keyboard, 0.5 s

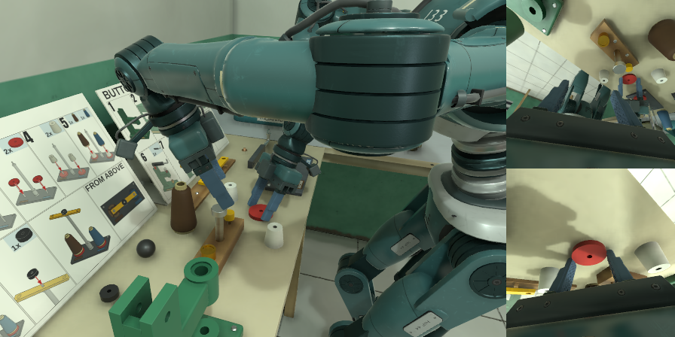R 29 428 641, -40 89 -22, 47 0 -88, 55. L -43 264 456, 44 89 10, -22 0 97, 76. Base. Camera 445, 1 45 89, 100 -3 0

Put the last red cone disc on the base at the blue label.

R> r21 w1 x5
